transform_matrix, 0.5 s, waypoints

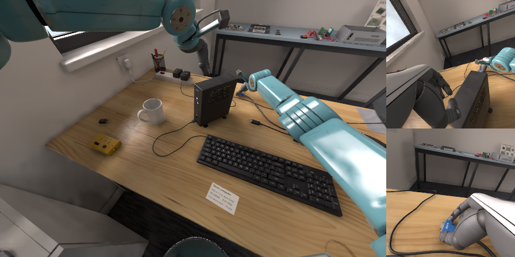R 838 -340 15, 39 32 -86, 65 -76 0, 12, tips 15 31 124, 16 71 125, 6 45 63. L 643 -101 236, -3 -35 -94, -99 15 -2, 2, tips 18 -34 106, 19 -60 108, 7 -43 74. Base. Camera 222 -8 442, 65 -7 -75, -10 -99 0
right matrix: 0.656 0.648 0.388 0.838 0.561 -0.762 0.324 -0.340 0.505 0.005 -0.863 0.015; gripper: 0.012; thumb: 0.015 0.031 0.124; index: 0.016 0.071 0.125; middle: 0.006 0.045 0.063
left matrix: -0.147 -0.988 -0.034 0.643 -0.926 0.150 -0.348 -0.101 0.349 -0.019 -0.937 0.236; gripper: 0.002; thumb: 0.018 -0.034 0.106; index: 0.019 -0.060 0.108; middle: 0.007 -0.043 0.074
base: 0.000 0.000 0.000

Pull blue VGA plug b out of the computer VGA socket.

right matrix: 0.657 0.646 0.388 0.838 0.560 -0.763 0.323 -0.340 0.505 0.005 -0.863 0.014; gripper: 0.016; thumb: 0.015 0.028 0.124; index: 0.016 0.074 0.125
left matrix: -0.147 -0.989 -0.035 0.643 -0.926 0.150 -0.348 -0.101 0.349 -0.019 -0.937 0.235; thumb: 0.017 -0.035 0.106
